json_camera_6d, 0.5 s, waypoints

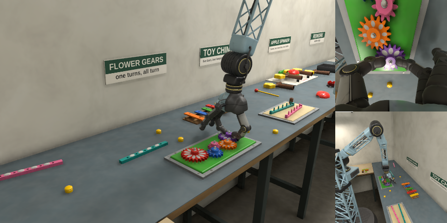R 238 90 1091, -2 93 36, -67 -27 69, 22, tips 0 -25 157, 30 110 167, 0 20 160, -30 111 167. Base. Camera 478, 0 -94 -33
{"arm": {"position": [0.238, 0.090, 1.091], "rotation": [-0.738, 0.229, -0.634, -0.674, -0.274, 0.686], "gripper": 0.022, "thumb": [0.000, -0.025, 0.157], "index": [0.030, 0.110, 0.167], "middle": [0.000, 0.020, 0.160], "ring": [-0.030, 0.111, 0.167]}, "base": [0.000, 0.000, 0.000]}

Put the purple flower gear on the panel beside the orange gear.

{"arm": {"position": [0.238, 0.086, 1.090], "rotation": [-0.738, 0.229, -0.634, -0.674, -0.274, 0.686], "gripper": 0.026, "thumb": [0.000, -0.028, 0.158], "index": [0.030, 0.110, 0.167], "middle": [0.000, 0.022, 0.160], "ring": [-0.030, 0.111, 0.167]}, "base": [0.000, 0.000, 0.000]}
